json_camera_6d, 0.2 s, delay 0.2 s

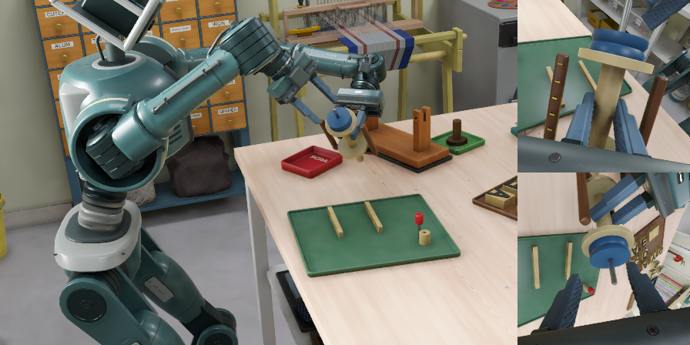R 141 -141 1748, 71 65 26, 62 -76 18, 51. L 202 -90 1825, -36 78 -51, -89 -11 45, 23. Base. Camera 854, -8 -90 -42
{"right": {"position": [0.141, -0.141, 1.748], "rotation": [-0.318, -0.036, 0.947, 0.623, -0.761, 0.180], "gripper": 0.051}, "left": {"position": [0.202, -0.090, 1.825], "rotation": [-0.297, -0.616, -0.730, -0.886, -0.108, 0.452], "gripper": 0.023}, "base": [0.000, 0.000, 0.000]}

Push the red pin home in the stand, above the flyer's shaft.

{"right": {"position": [0.176, -0.119, 1.699], "rotation": [-0.264, -0.012, 0.964, 0.775, -0.598, 0.205], "gripper": 0.031}, "left": {"position": [0.246, -0.119, 1.819], "rotation": [-0.220, -0.555, -0.802, -0.958, -0.033, 0.286], "gripper": 0.010}, "base": [0.000, 0.000, 0.000]}
